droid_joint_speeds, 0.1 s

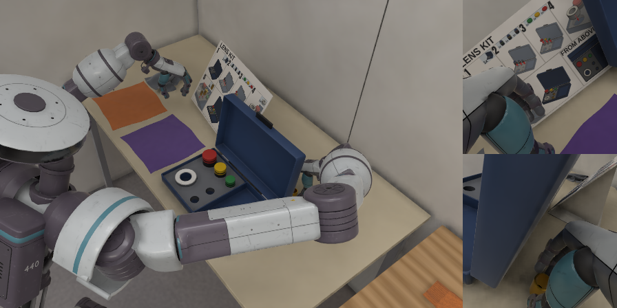R joints -49 126 47 76 153 -57 -75, 729 -384 39, -24 9 -97, 34 94 0, 37, tips 22 29 153, 30 86 154, 6 88 154. L joints 84 38 -38 89 64 -78 -7, 850 204 162, 0 1 -100, -76 64 0, 48, tips 22 -24 153, 30 -92 155, 5 -93 155. Torso joints 418. Base. Camera -265 -681 1263, 61 34 -72, 50 -86 2

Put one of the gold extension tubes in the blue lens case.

[0.00, 0.00, 0.00, 0.00, 0.00, 0.00, 0.00, 0.74, 0.002, 0.023, 0.000, 0.000, -0.029, 0.004, 0.000, -0.012, 0.000, 0.00, 0.00, 0.00, 0.00, 0.00, 0.00, 0.00, 0.60, 0.000, 0.000, 0.000, 0.000, 0.000, 0.000, 0.000, 0.000, 0.000, 0.000, 0.000, 0.000, 0.00]
